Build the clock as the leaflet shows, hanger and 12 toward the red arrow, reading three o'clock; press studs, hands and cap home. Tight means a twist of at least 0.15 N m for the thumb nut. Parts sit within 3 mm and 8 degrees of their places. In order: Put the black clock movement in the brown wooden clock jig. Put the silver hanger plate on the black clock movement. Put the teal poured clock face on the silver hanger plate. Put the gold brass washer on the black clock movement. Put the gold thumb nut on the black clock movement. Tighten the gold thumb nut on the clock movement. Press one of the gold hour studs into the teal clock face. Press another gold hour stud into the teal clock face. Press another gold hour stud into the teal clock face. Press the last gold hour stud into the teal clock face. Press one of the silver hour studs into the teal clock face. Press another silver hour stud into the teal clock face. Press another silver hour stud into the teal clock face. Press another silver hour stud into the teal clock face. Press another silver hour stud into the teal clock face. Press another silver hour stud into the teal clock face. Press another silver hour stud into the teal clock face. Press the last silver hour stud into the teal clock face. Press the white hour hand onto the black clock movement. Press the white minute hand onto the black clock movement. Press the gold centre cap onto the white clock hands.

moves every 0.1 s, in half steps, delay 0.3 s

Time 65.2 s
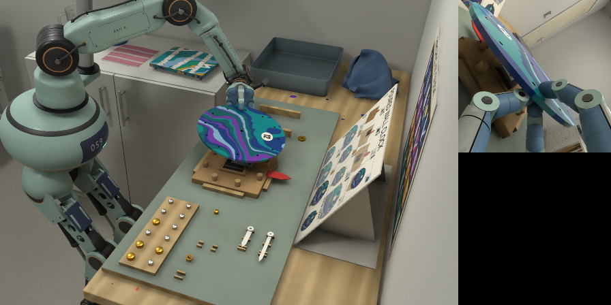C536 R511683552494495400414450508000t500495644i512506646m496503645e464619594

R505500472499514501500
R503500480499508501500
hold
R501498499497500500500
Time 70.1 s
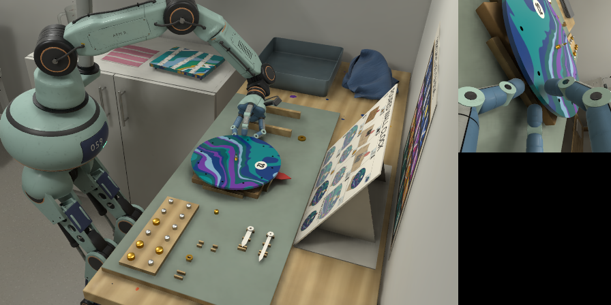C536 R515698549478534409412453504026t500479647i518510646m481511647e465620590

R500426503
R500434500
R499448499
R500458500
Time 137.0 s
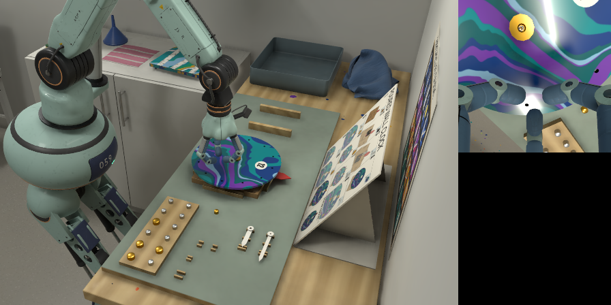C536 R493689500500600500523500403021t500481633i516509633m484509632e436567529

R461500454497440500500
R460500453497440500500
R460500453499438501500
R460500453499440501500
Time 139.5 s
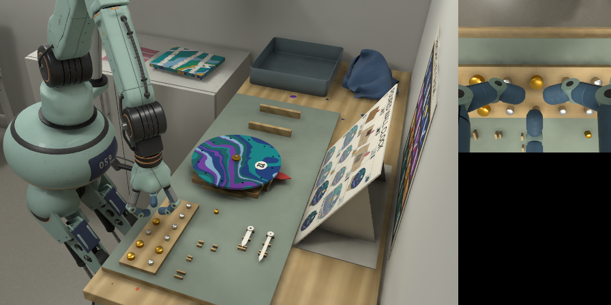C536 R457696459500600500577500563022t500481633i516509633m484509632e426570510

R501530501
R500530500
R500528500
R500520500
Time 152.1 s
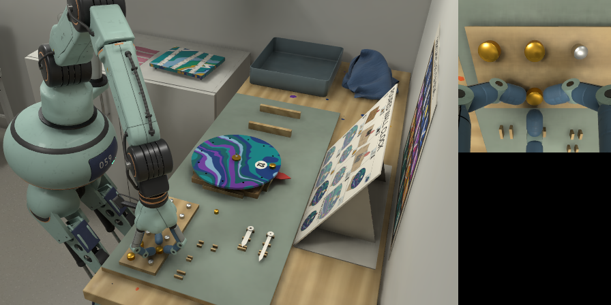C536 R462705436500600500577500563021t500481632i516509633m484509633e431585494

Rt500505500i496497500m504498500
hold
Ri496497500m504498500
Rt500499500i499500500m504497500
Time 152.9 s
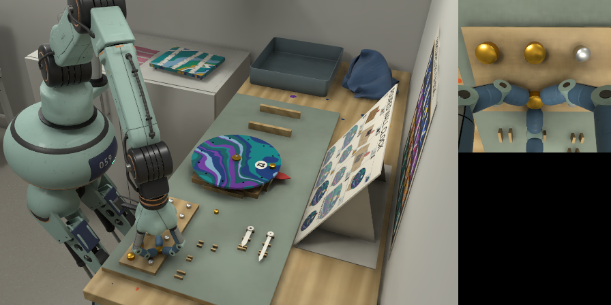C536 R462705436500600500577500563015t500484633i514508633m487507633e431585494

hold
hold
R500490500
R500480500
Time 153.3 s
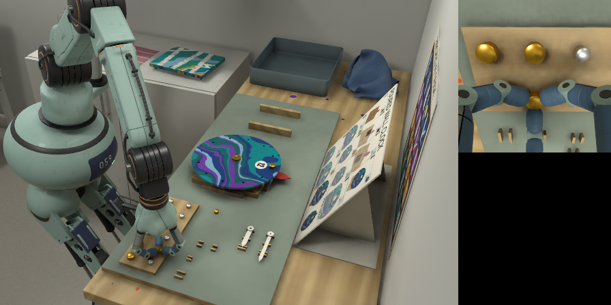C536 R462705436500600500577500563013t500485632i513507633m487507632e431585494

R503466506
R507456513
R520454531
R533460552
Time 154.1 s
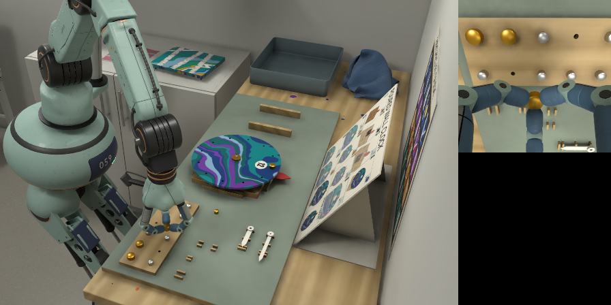C536 R469693447500600500578500563013t500485632i513507633m487507632e431576504

R558500590
R557500588i496497497m503498498
R555500587
R551500580
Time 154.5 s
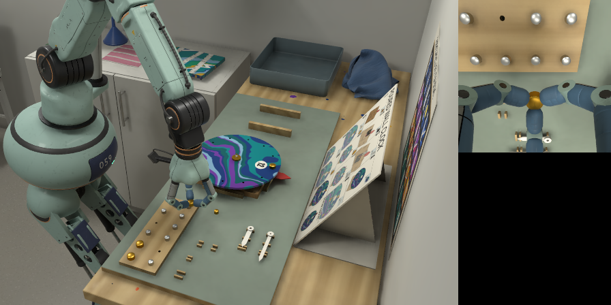C536 R482692466500600500577500563013t500485632i513507633m487507632e435573514

R545500569i497497498
R536500555
R529500542
R519500529
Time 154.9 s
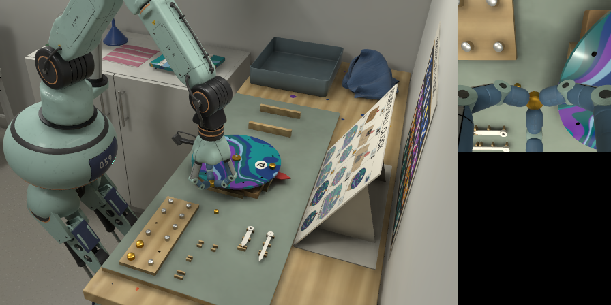C536 R492692482500600500577500563013t500485632i513507632m487507632e438572520

R510500515
R503500506
hold
hold
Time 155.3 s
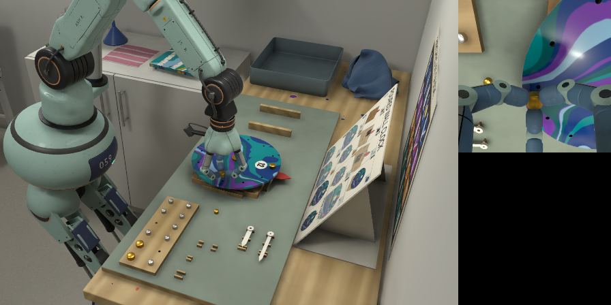C536 R497692490500600500577500563013t500485632i513507632m487507632e441572524

R500504500
R501506501
R500510503
R500514500
R500518500
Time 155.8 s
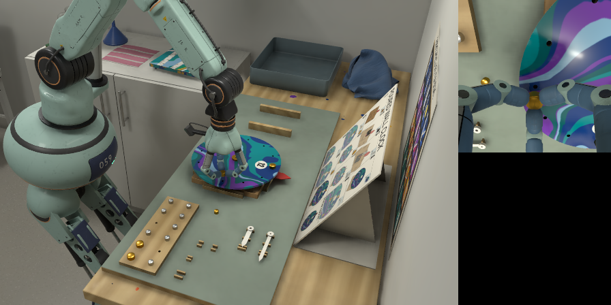C536 R497693491500600500577500563013t500485632i513507632m487507632e441573524

R500518500
R500514500
R500510500
hold
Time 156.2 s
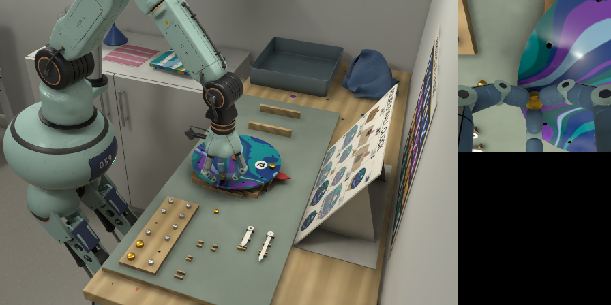C536 R497696491500600500577500563013t500485632i513507632m487507632e443574523

hold
Rt500505498i493496496m505497497
Rt500510494i486492489m513493491
Rt500516489i479488481m520489483
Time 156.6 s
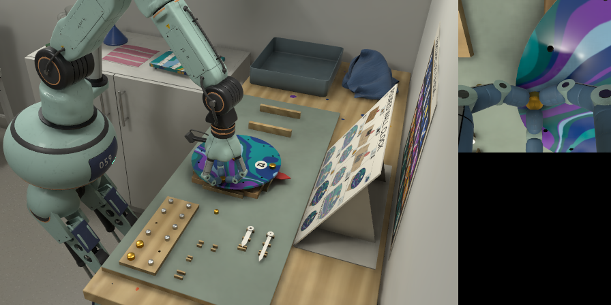C536 R497698491500600500577500563013t500485632i513507632m487507632e443575523

Rt500517488i478487479m521488481
hold
hold
hold
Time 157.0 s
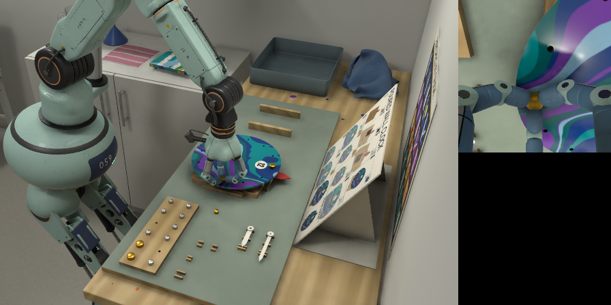C536 R497698491500600500577500563012t500486632i513507632m488507632e443575523

R501502501
R501504504
R503504506t500518487i477486478m522487480
R503506506t500520484i475485474m524485476
R503508506t500522482i473484470m527484472
R503510506t500523481i472484468m528484470
R503514506
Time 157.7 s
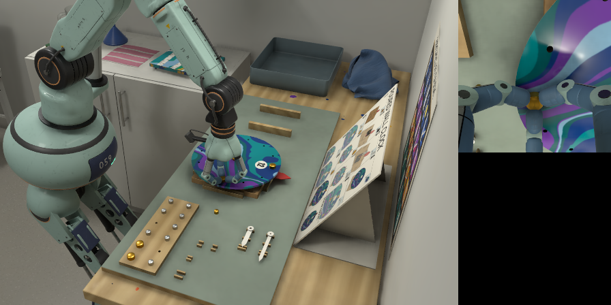C536 R497698491500600500577500563012t500486632i513507632m487507632e443575523

R503518506
R503522506
R503524506
R503526506
hold
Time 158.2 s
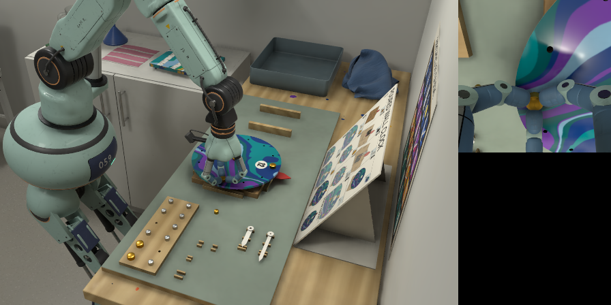C536 R497698491501600500577500563012t500486632i513507632m487507631e444575523

hold
R501518504
R500512503
R500508500
R500504500t500518487i476487478m523487479
R499500499t500506496i491495494m509495494
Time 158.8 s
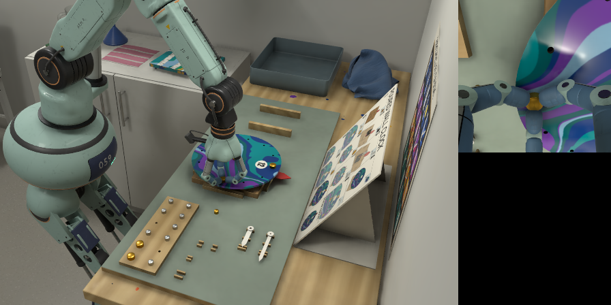C536 R497698491500600500577500563012t500486631i513507631m487507631e444575523

R500498497t500499500i501500500m499500500
Rt500496500i502501500m497501500
R500498500
Ri501501499
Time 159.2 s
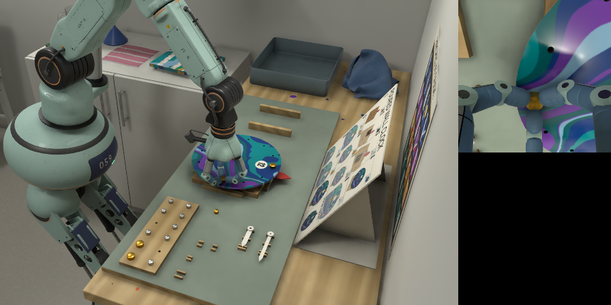C536 R497698491500600500577500563012t500486632i513507632m488507632e443575523

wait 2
Ri501501500m499501500
R500498500t500499501i502501501m499501501
R499490499
R496480496m499501501
R483482480
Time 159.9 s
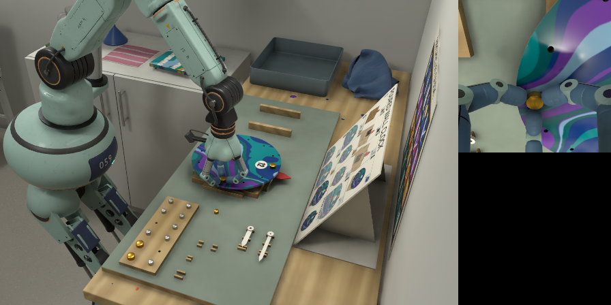C536 R497697491500600500577500563019t500482632i515509632m484508632e443575523

R468488464
R453494448
R442498439
R437500433
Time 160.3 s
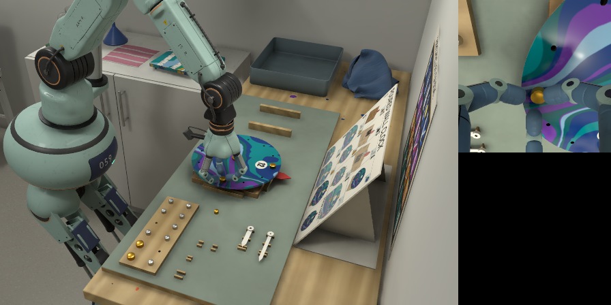C536 R495694488500600500577500563021t500481632i516509632m483509633e440572522

R432500429
R428500425
R428500425
R431500425
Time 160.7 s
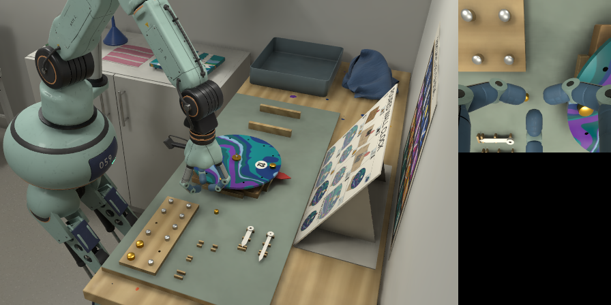C536 R482694475500600500577499563022t500481632i516509632m483509633e434571516

R431500425
R434502430
R438502434
R447502443
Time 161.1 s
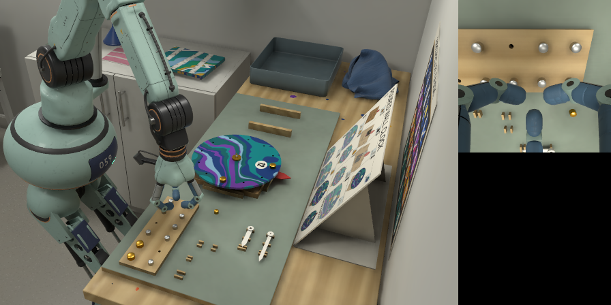C536 R467693458501600501577499563022t500481632i516509632m483509633e429572509

R454504453499502501500
R467508465
R478508476499500501500
R490506487
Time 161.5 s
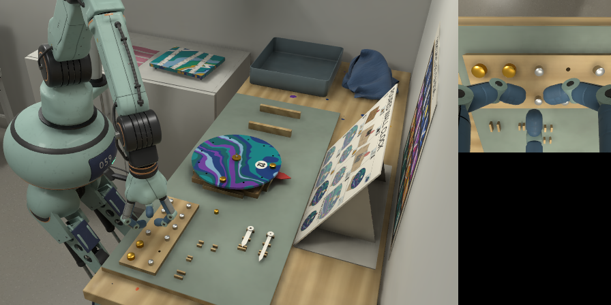C536 R455694446501600501577499563022t500481632i516509632m483509633e425573504

hold
hold
hold
R501508501
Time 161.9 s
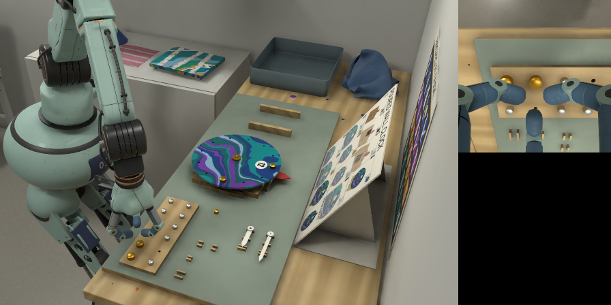C536 R450695440500600500578500563022t500481632i516509632m483509633e424575500

R503516503
R501524501
R501530501
R501530501
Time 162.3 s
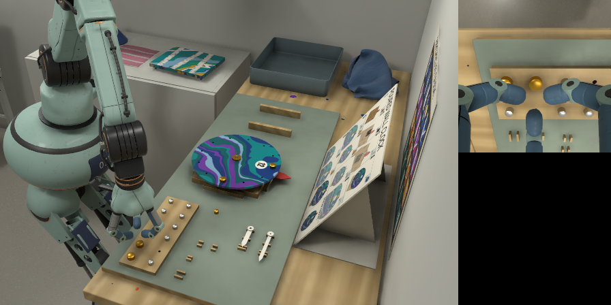C536 R450697441500600500578500563022t500481632i516509632m483509633e424576499

R500526500
R500520500
R500514500
hold
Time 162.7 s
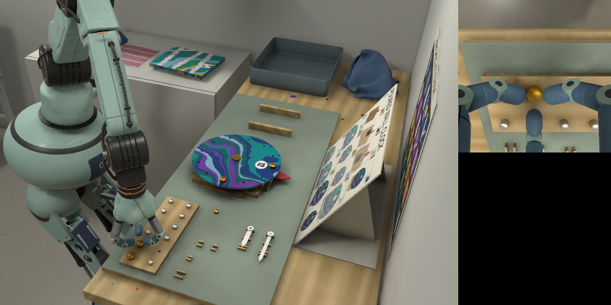C536 R450703441500600500578500563022t500481632i516509632m483509633e426579497

hold
R500500500t500505500i496498500m505498500
hold
Rt500505500i496498500
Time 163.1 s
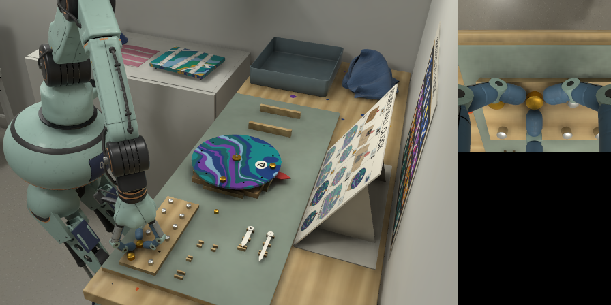C536 R450705441500600500578500563022t500481632i516509632m483509633e426580496

Rt500502500i496498500
Rt500500499i498499499m502498498
Rt500502497i496498496m505497496
Rt500502498i497498497m504497497
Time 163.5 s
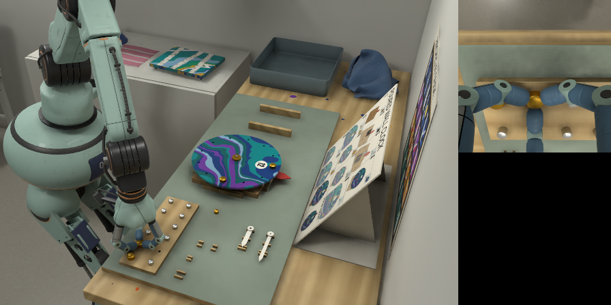C536 R450705441500600500578500563014t500486633i513508633m487508633e426580496

Rm504498498
hold
hold
R500490500
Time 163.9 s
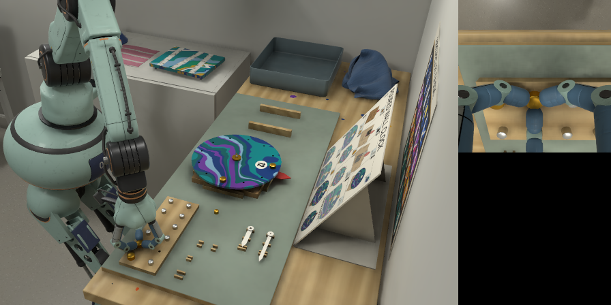C536 R450705441500600500578500563013t500485632i513507632m487507632e426580496

R501478501
R503466506
R506456514
R513454535
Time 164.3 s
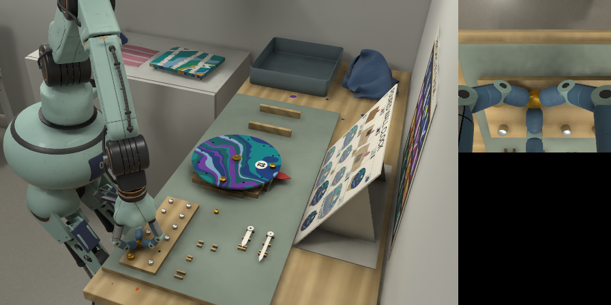C536 R450703441500600500578500563013t500485632i513507632m487507632e426578497

R522462560
R531476580
R537486594
R537496600
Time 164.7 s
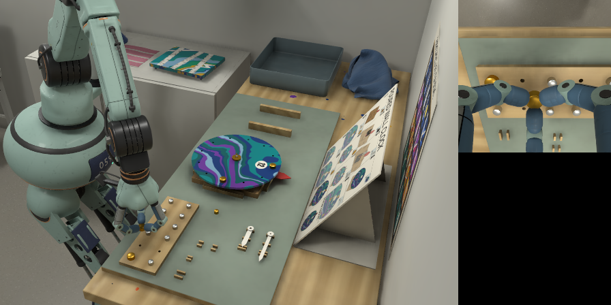C536 R452695446500600500578500563013t500485632i513507632m487507632e424574502

R538500601t500503498i496498498m504498497
R538500601m505497497
R538500601
R538500601
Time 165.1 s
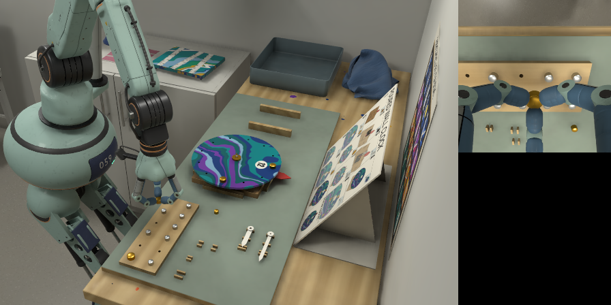C536 R461692470500600499578501563013t500485632i513507632m487507632e426566517

R537500600
R537500603
R538500601i496498497
R537500594
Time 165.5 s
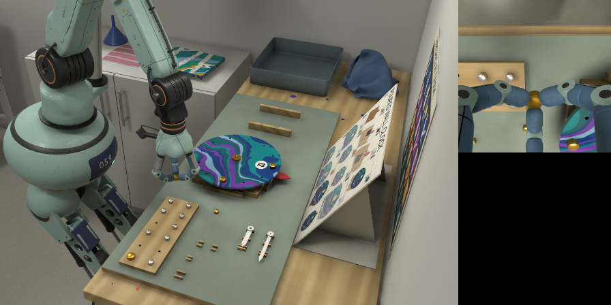C536 R470692492499600499578501563013t500485632i513507632m488507632e427563527

R535500590
R529500576
R522500563
R518500548
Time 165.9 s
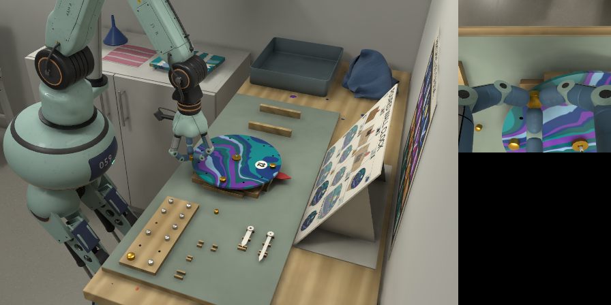C536 R477692511499600499578501563012t500485632i513507632m488507632e428562534

R513500535
R507500518
R501500504501500499500
hold
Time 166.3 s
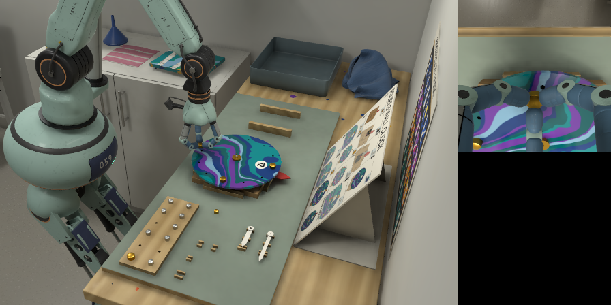C536 R482692524499600499578501563012t500485632i513507632m488507632e430562539

hold
R500504500
R501506501
R500510500
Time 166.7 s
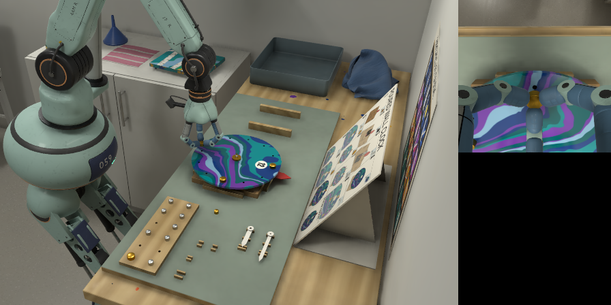C536 R482692525500600500578500563012t500485632i513507632m488507632e430561539

R501514499
R501516499
R500514500
R499512501
